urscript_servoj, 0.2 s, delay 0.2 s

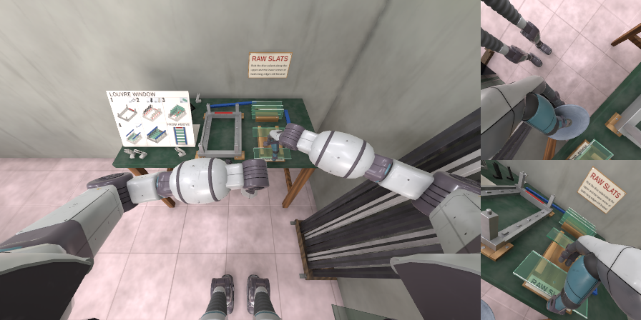R joints 56 47 -70 106 26 -64 62, 665 -173 54, 0 0 -100, 100 4 0, 87, tips 22 4 153, 34 111 155, 9 112 154. L joints 54 27 -81 122 31 -93 -112, 481 -58 80, 78 -25 -57, 54 -18 82, 0, tips 22 -49 152, 33 -67 154, 10 -67 154. Torso joints 556. Base. Head 0 54. Camera 118 0 726, 58 0 -81, 0 -100 0
servoj([0.9721, 0.8280, -1.2200, 1.8552, 0.4596, -1.1164, 1.0854]) # right
rq_move(68) # right
set_thumb([0.022, 0.004, 0.153]) # right
set_index([0.034, 0.111, 0.155]) # right
set_middle([0.009, 0.112, 0.154]) # right
servoj([0.9354, 0.4663, -1.4113, 2.1324, 0.5437, -1.6259, -1.9468]) # left
rq_move(255) # left
set_thumb([0.022, -0.049, 0.152]) # left
set_index([0.033, -0.067, 0.154]) # left
set_middle([0.010, -0.067, 0.154]) # left
set_torso([0.556])
set_base([0.000, 0.000, 0.0000])
set_head([0.0016, 0.9508])

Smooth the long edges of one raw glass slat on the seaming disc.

servoj([1.1277, 0.9019, -1.3731, 1.7608, 0.9432, -0.7380, 0.3343]) # right
rq_move(67) # right
set_thumb([0.022, 0.003, 0.153]) # right
set_middle([0.009, 0.112, 0.155]) # right
servoj([0.9362, 0.4678, -1.4105, 2.1346, 0.5433, -1.6262, -1.9467]) # left
set_thumb([0.024, -0.066, 0.146]) # left
set_index([0.030, -0.055, 0.149]) # left
set_middle([0.008, -0.057, 0.149]) # left
set_base([0.000, 0.000, -0.0002])
